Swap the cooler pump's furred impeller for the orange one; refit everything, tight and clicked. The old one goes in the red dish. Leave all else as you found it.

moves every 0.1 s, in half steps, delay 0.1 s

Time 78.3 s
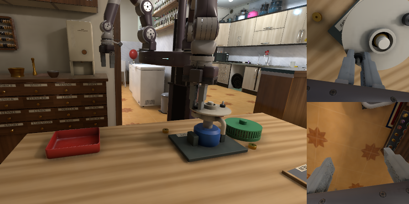C516 R426523519500600500569500428094e454403536 L533540379500600500582500443017e540429423

L498456504
L483460513
L463468524
L438482538
L417496549
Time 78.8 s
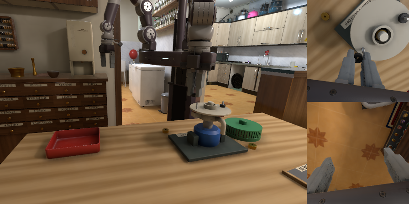C516 R426522520500600500569500428094e454403536 L529531381500600500582500443017e539422428

L407514555
L409532555
L423558546
L438580536
L459598524
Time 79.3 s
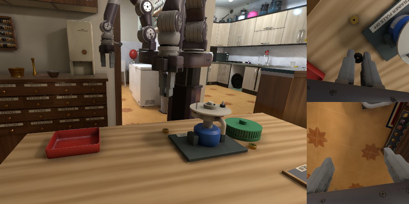C516 R426523520500600500569500428094e454403536 L507537394501600500582499443017e525424432

L479608515498500502500
L492612506
L500610502
L502594502
L502574502
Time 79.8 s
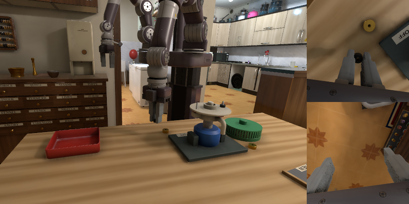C516 R426523520500600500569500428094e454403536 L501564397500600500582500443017e517445425

L502548502
L502528502
L502512502
hold
hold
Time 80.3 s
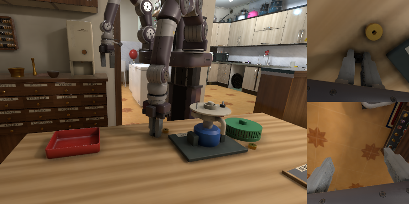C516 R426523520500600500569500428094e454403536 L501576397500600500582500443017e515455422

hold
L500498500
hold
hold
hold
L502498502500500500511
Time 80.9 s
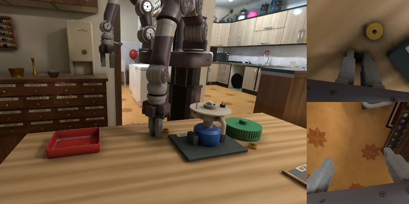C516 R426523520500600500569500428094e454403536 L501576397500600500582500443017e515455422

hold
hold
L502488502
L502472502
L502446502
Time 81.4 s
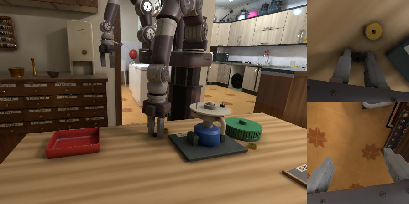C516 R426523520500600500569500428094e454403536 L501574397500600500582500443028e516454423

L502422502
L502404502
L502396500
L510394499
L522394497
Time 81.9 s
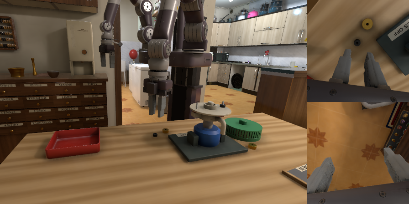C516 R426523520500600500569500428094e454403536 L501552397500600499582500443028e519437428

L544404494
L565416488
L585440485
L599462482
L607480482
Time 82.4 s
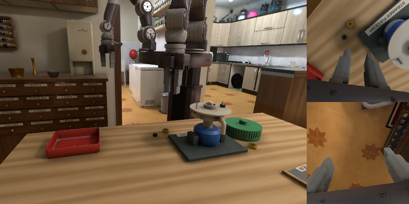C516 R426523520500600500569500428094e454403536 L516532394499600499582500443028e530420434

L609490482
L609496480
L611498480
L605500482
L595500485
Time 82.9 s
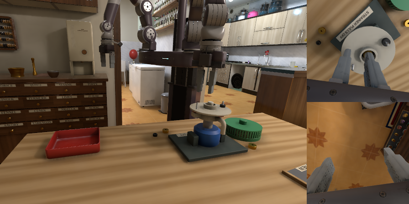C516 R426523520500600500569500428094e453403536 L544530389499600500582501443028e546418432

L572504490
L544512494
L520512497
hold
L502500502
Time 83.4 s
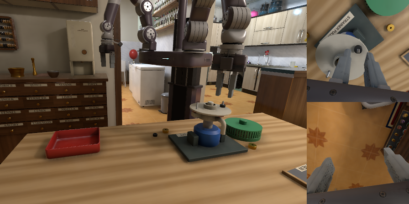C516 R426523519500600500569500428094e453403536 L557532386500600500582500443028e554420429

hold
hold
L500512504
L500526504
L500532502
L502530502
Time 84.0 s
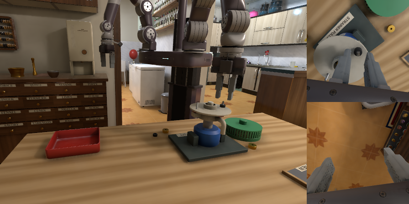C516 R426523520500600500569500428094e453403536 L557535386500600500582500443028e555422428

L502524502
L500516504
L500508504
L500502502
hold
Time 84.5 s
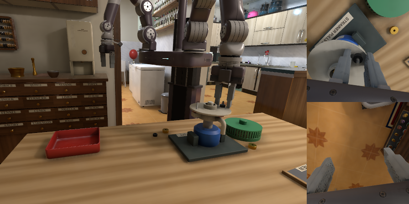C516 R426523519500600500569500428094e453403536 L557541386500600500582500443028e555426425

L500496502500500500473
hold
hold
hold
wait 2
L500484502
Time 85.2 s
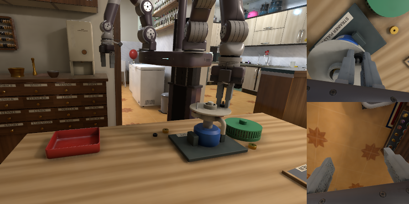C516 R426523520500600500569500428094e453403536 L557541386500600500582500443017e555426425

L500468502
L500458502
L504458502
L513462487
L528466468
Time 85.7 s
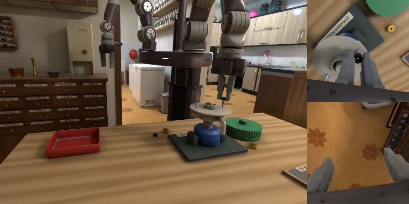C516 R426523520500600500569500428094e453403536 L557534386500600500582500443017e555421429

L547480445
L562496426
L569514418
L567530418498500500500
L556556433
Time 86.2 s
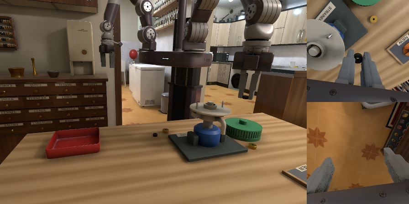C516 R426523520500600500569500428094e453403536 L570531371500600501582501443017e561428422

L541582450
L524600473
L511610489
L502612500
L500610502
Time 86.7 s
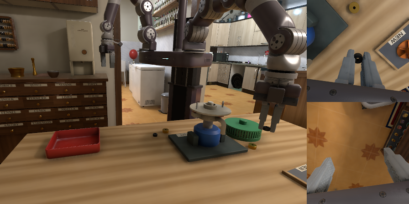C516 R426522519500600500569500428094e453403536 L579552359499600501582501443017e568451412

L498596502
L498576504
L498550504
L500528504
L500512502
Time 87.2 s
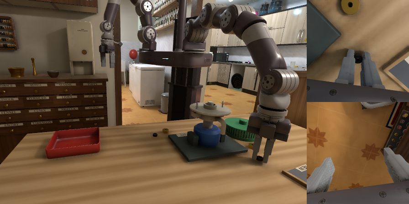C516 R426522519500600500569500428094e453403536 L579575359500600500582500443017e568470409

hold
hold
hold
L500498502
hold
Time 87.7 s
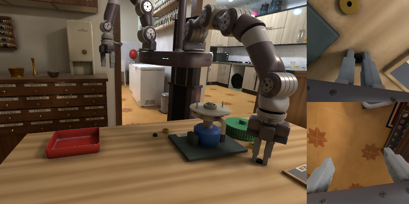C516 R426523520500600500569500428094e453403536 L579576359500600500582500443017e568472409

L500498502
hold
L500498502500500500510
hold
hold
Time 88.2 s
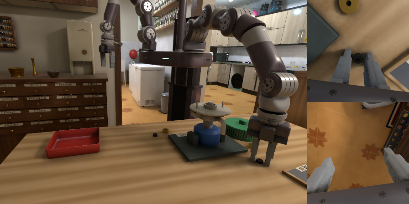C516 R426523519500600500569500428094e453403536 L579576359500600500582500443027e568472409

L498486504
L498472506500500500527
L498448504
L500424502
L500406502
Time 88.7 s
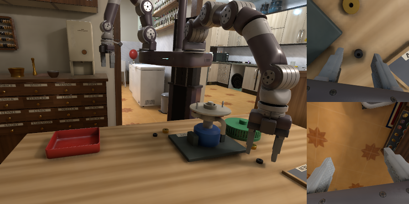C516 R426523519500600500569500428094e453403536 L579569359500600500582500443054e568466410

L500396504
L498392504
L492392508
L477400519
L458410532
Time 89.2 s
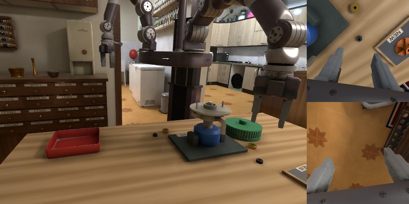C516 R426523519500600500569500428094e453403536 L578542360500600499582500443054e567445414

L436434544
L423456554
L415478561
L413490563
L417496559
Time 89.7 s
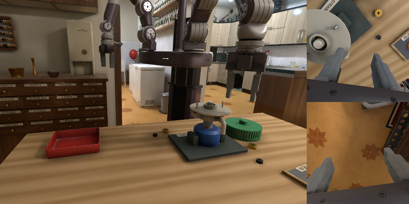C516 R426523520500600500569500428094e453403536 L560530372500600499582499443054e557427423

L425498554
L444504541
L467512526
L485512511
hold
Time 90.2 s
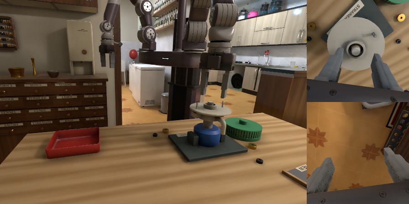C516 R426523520500600500569500428094e454403536 L546532382500600500582500443054e548422428

L500502504
hold
L500498504
hold
hold
L500508502
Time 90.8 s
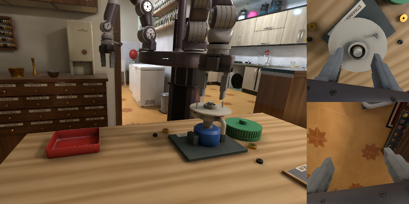C516 R426523520500600500569500428094e453403536 L545532382500600500582500443054e548422428

L500520502
L500528502
L500530502
L500526502
L500518502
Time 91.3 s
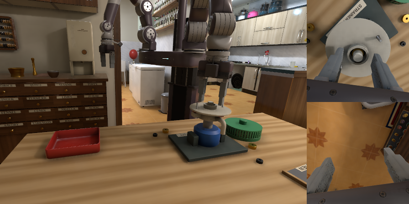C516 R426523519500600500569500428094e453403536 L545538382500600500582500443054e548426425

L500510504
hold
hold
L500498502498500500460
L500498502498500500460
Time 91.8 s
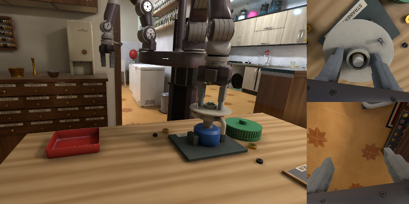C516 R426523520500600500569500428094e454403536 L545541382500600500582500443054e548428424

L500498502500500500460
L502498502500500500490
L502498502500500500490
L500498502500500500490
L500498502
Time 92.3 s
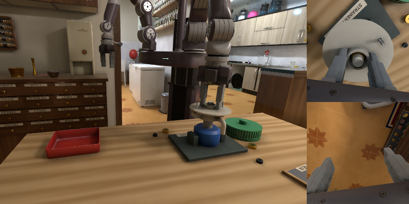C516 R426523519500600500569500428094e453403536 L545541382500600500582500443041e548428424

hold
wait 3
L500484502
L500470502
L502460502
L500456504
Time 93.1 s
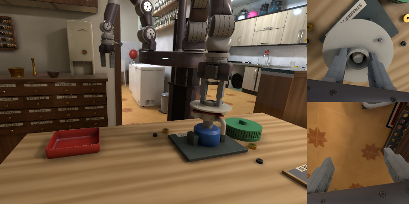C516 R426523519500600500569500428094e454403536 L545538382500600500582500443041e548426425

L494454500
L482458499
L460472494
L435486486
L413496481
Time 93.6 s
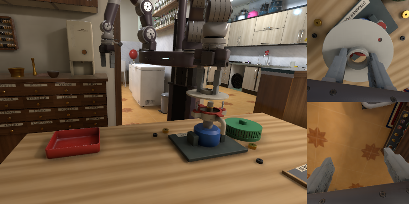C516 R426522520500600500569500428094e453403536 L539528381500600500582500443041e546420429

L399498480500500500500
L390500476
L388504476
L393520478
L403540481
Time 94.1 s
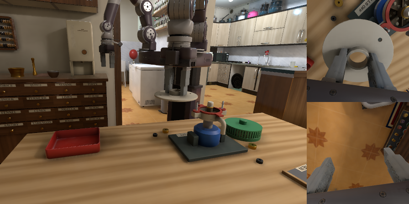C516 R426523520500600500569500428094e454403536 L512529375501600501582500443041e531426426

L421568484
L443588487
L470604494
L488610497
L498608500
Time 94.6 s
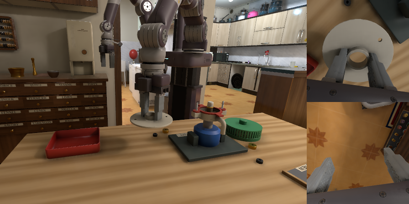C516 R426523520500600500569500428094e454403536 L496550372501600501582500443041e520445419

L502600502
L502582502
L502562502
L502540502
L502526502
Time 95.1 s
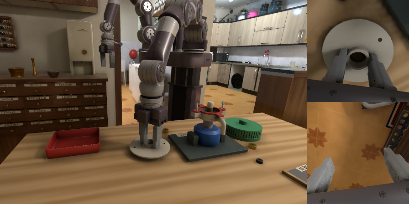C516 R426523520500600500569500428094e454403536 L496572371500600500582500443041e518465416

hold
L500502502
hold
hold
L502502502500500500513
hold
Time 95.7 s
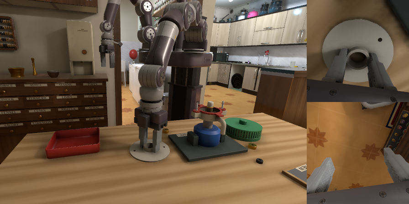C516 R426523520500600500569500428094e454403536 L496574371500600500582500443041e518468416

hold
hold
L500494502
L500480502
L500460502
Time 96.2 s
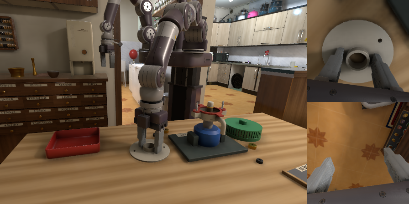C516 R426523520500600500569500428094e454403536 L496574372500600500582500443054e518468416

L502434502
L502412502
L504398502
L510392505
L527392509
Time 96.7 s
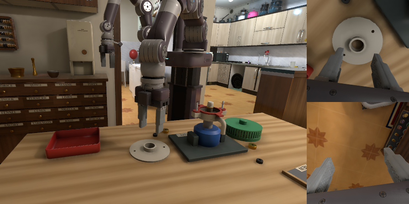C516 R426523520500600500569500428094e454403536 L496555372500600500582500443054e519452418

L545398511500500500476
L565412516
L583430519
L597452522
L606472524
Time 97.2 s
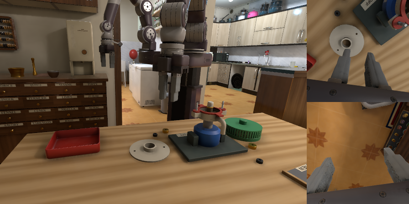C516 R426523520500600500569500428094e454403536 L511532375499600499582500443030e528430424

L608486526
L610494528502500498500
L604498526
L589500523
L563506514
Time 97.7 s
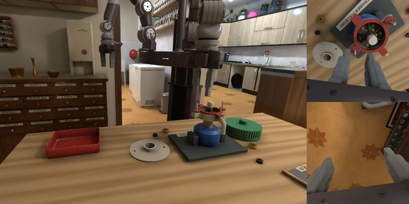C516 R426523520500600500569500428094e454403536 L538530381499600499582500443030e543422428

L537514510
L516512505
L506504504
hold
hold
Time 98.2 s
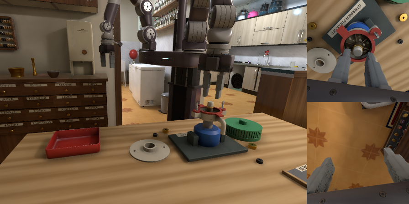C516 R426523519500600500569500428094e453403536 L545532382500600500582500443030e548422428

L502510502
L502520502
L500524502
L500520502
L500518504
L500514504
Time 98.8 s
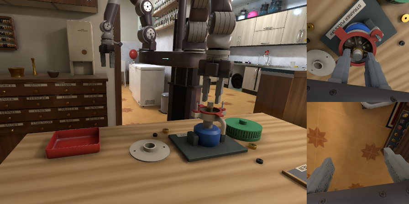C516 R426523519500600500569500428094e453403536 L545537382500600500582500443030e548425426

L500508502
hold
hold
L500498504500500500471
hold
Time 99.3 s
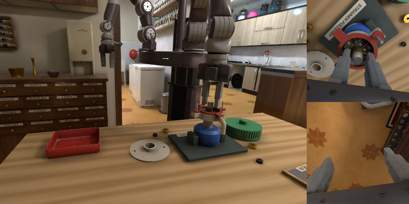C516 R426523519500600500569500428094e453403536 L545539382500600500582500443030e548427425

hold
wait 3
L502494502
L502490502
L502486502
L502482502
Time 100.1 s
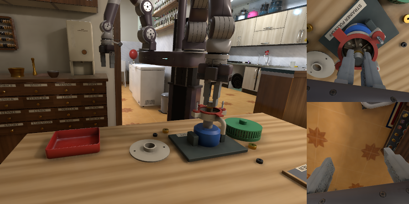C516 R426523519500600500569500428094e454403536 L545540382500600500582500443018e548427425

L502476502
L502472502
L500476502
L500486502
hold
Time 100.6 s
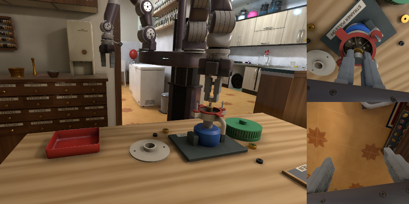C516 R426522520500600500569500428094e454403536 L545535383500600500582500443018e548424426

L500494500
hold
hold
hold
L504482502
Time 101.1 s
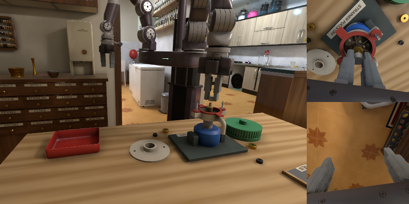C516 R426523520500600500569500428094e454403536 L545535382500600500582500443018e548424427

L510470497
L533470490
L557482485
L581492477
L594498471
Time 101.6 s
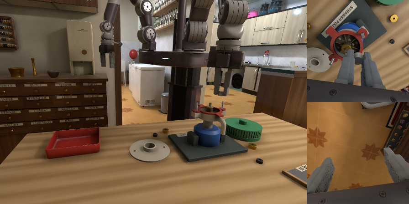C516 R426523520500600500569500428094e453403536 L553530380500600500582500443018e552421428

L602502468
L602510468
L596526470
L589544473
L573566480
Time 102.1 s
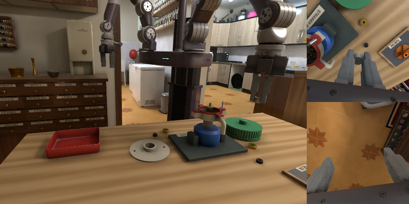C516 R426523520500600500569500428094e453403536 L579533371499600501582501443018e565429423

L555584485
L534598492
L516604497
L504604500
L500602502
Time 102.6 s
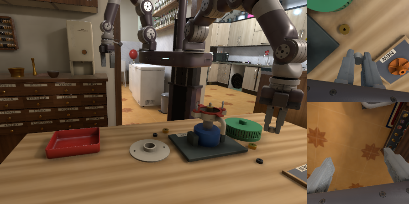C516 R426522519500600500569500428094e453403536 L590557368500600501582501443018e574449415

L498584502
L498564502
L498542502
L498524502
L498510502
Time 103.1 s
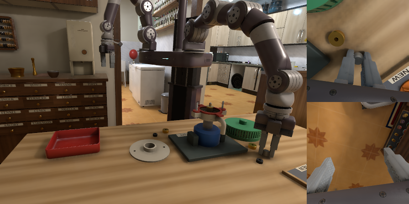C516 R426522519500600500569500428094e453403536 L590575368500600500582500443018e575466412

hold
hold
hold
L500498502
hold
hold
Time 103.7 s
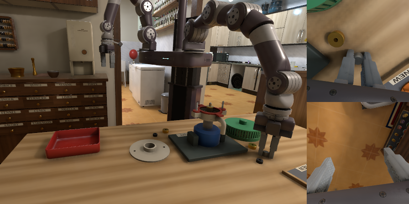C516 R426523520500600500569500428094e453403536 L589576368500600500582500443018e575467412

hold
L500498502500500500512
hold
hold
hold
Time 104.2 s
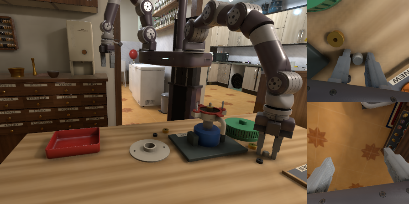C516 R426522519500600500569500428094e453403536 L590576368500600500582500443030e575467412

L498492502
L498478504
L500456504500500500503
L500430504
L500408502
L498394502
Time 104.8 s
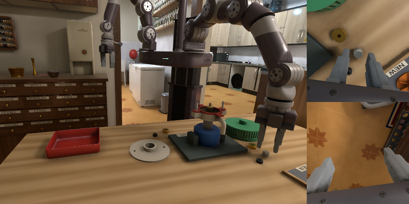C516 R426523519500600500569500428094e453403536 L589568368500600500582500443033e575459413

L492390504
L482392509
L465398514
L443412521
L423430528
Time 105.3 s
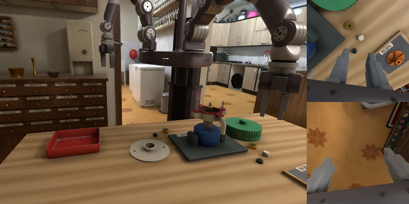C516 R426522519500600500569500428094e453403536 L586541369500600499582499443033e571437419

L408454533
L400474536
L396488536
L398494536
L406498533
